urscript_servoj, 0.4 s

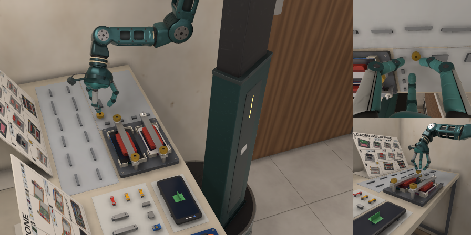R joints -52 5 92 36 -79 115, 253 323 66, -1 0 -100, 44 -90 0, 39, tips 0 -28 152, 24 14 152, -24 14 153. Torso joints 825. Base. Camera -661 1200 1030, 43 -64 -63, -82 -58 3
servoj([-0.9022, 0.0904, 1.5975, 0.6350, -1.3834, 2.0003])
rq_move(188)
set_thumb([0.000, -0.028, 0.152])
set_index([0.024, 0.014, 0.152])
set_middle([-0.024, 0.014, 0.153])
set_torso([0.825])
set_base([0.000, 0.000, 0.0000])

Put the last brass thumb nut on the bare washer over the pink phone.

servoj([-0.8723, 0.1207, 1.4463, 0.6581, -1.3188, 1.8817])
set_middle([-0.025, 0.015, 0.152])
set_base([0.000, 0.000, 0.0002])
